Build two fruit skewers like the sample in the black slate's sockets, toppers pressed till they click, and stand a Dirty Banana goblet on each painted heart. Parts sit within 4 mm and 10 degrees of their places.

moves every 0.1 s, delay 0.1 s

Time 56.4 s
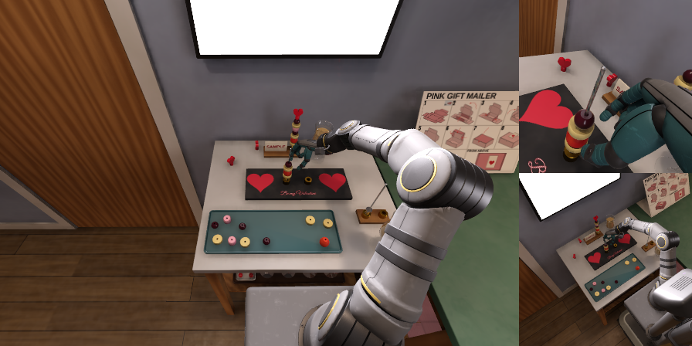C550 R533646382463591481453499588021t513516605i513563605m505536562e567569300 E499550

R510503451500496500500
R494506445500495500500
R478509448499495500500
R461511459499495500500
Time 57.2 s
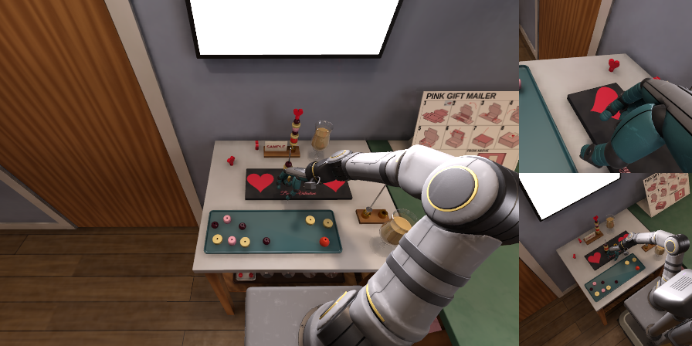C549 R518652355465591477445500583022t513516605i513563605m505536562e567560287 E499550

R438510487500496500500
R438510487500496500500
R439511487500496500500
R443513487500496501500
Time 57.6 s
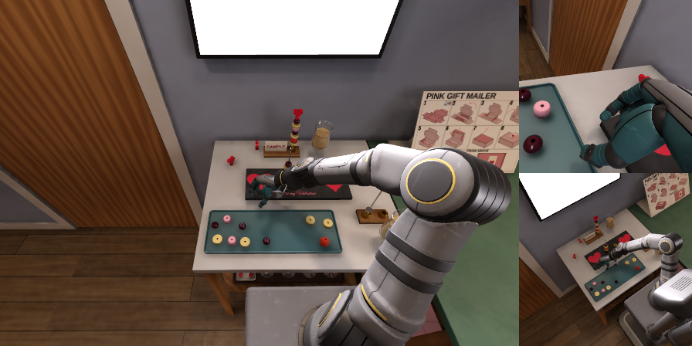C550 R499655351466591475441500581022t513516605i513563605m505536562e562561293 E499550

R450516488500497501500
R464518490
R477518492501499500500
R490513496
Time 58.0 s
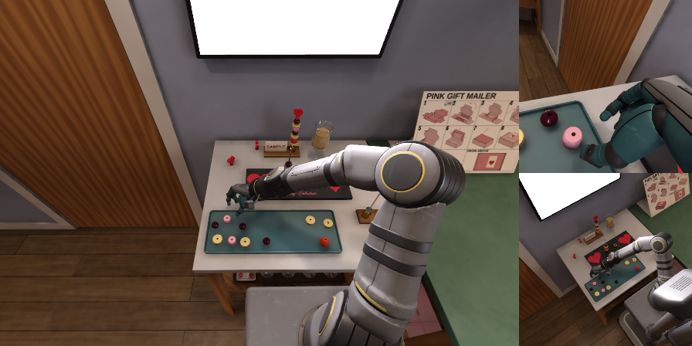C550 R480661346467591473438500578022t513516605i513563605m505536562e558566301 E499550

hold
R500502500
hold
hold
R498506499499500500500
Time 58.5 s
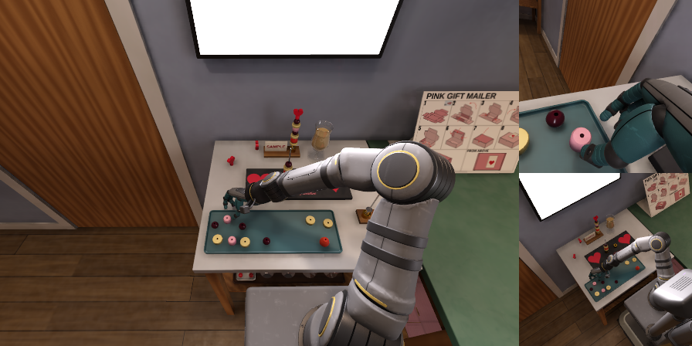C550 R478664345467591474437500578022t513516605i513563605m505536562e559569304 E499550

R496512497
R494517496
R494517496t500503500i500498500
R495514496
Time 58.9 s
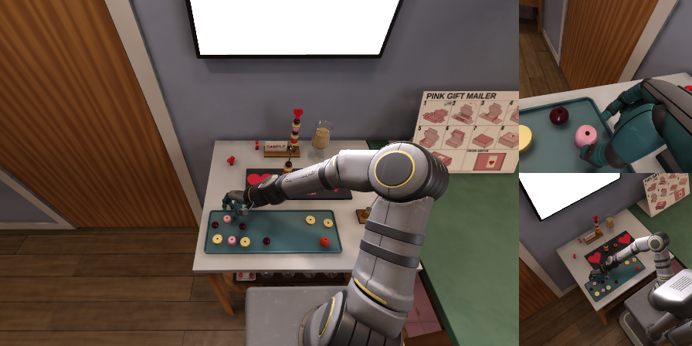C550 R477667344467591473437500578022t513516605i513563605m505536562e559572307 E499550

R497510497t500508499i500494500m500500498
Rt500501500i499500500m500500501
R499502499t500505499i500497499m500501500
R500500500t500498500i499500500m500500501
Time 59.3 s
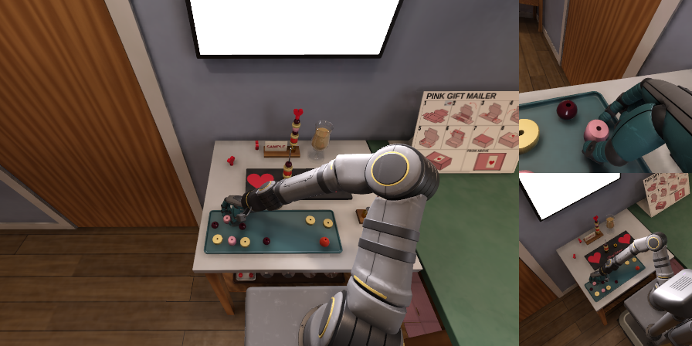C550 R476671343467591473437500578015t513521604i513560605m505536561e560576310 E499550

Rt500501500i500498500
Rt500503501i500497501
Rt500504500i500496500
Rt500504500i500495500
